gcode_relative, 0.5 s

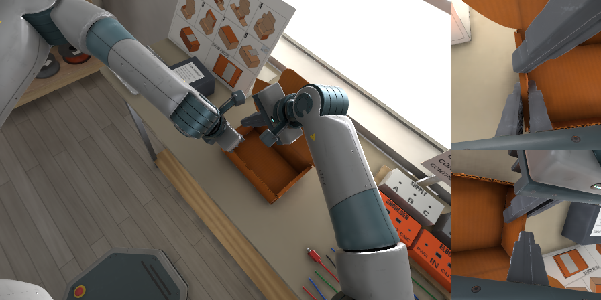R 711 105 93, 5 54 -84, 2 84 54, 0. L 686 112 35, 56 -3 -83, -4 -100 0, 9. Base. Camera 389 -88 601, 37 29 -88, 74 -67 9

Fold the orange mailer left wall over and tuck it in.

T1 G91 G1 X-0.5 Y-2.4 Z-21.4
T2 G91 G1 X0.1 Y-0.5 Z-3.9 A0.0 B-0.1 C0.0 S7.8
